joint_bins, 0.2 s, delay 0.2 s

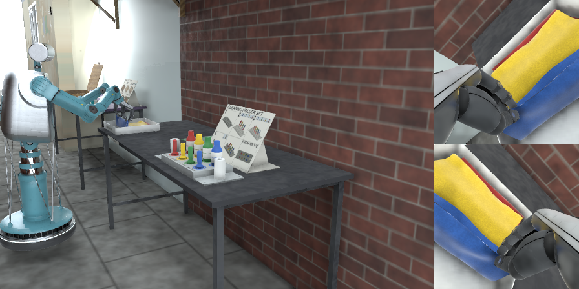R joints 63 10 -42 85 19 -92 39, 621 -87 89, -6 0 -100, 100 0 -6, 1, tips 15 40 123, 20 57 125, 4 55 124. L joints 62 12 -40 86 20 -93 38, 621 111 89, -6 0 -100, -100 0 6, 0, tips 17 -42 122, 22 -57 124, 5 -55 123. Torso joints 247. Base. Camera -190 -2764 532, 48 85 -22, 87 -49 0

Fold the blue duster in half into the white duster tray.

122 130 127 134 127 127 130 0 128 128 128 128 128 128 128 128 128 122 130 127 133 128 127 129 0 128 128 128 128 128 128 128 128 128 128 128 128 128
